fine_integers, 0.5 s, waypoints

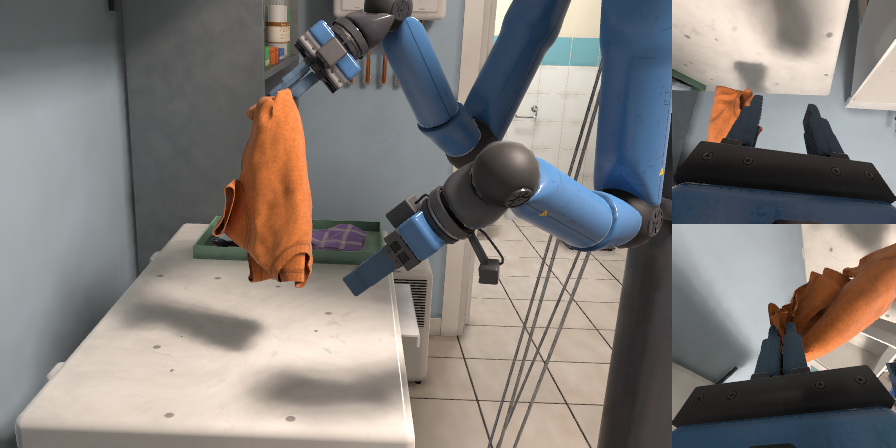R 553 116 388, 72 33 -61, -65 4 -76, 7. L 417 326 188, 68 -28 -68, 37 93 0, 52. Base. Camera 433 1150 502, 3 -96 -29, -100 -4 2
55348,11551,38778,-16855,15064,-4475,717,41666,32557,18835,4437,22770,-1934,5198,0,0,0

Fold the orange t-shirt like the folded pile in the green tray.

52981,3929,37897,-14643,17838,-4024,784,41647,32535,18863,4437,22770,-1926,5198,-2,4,2
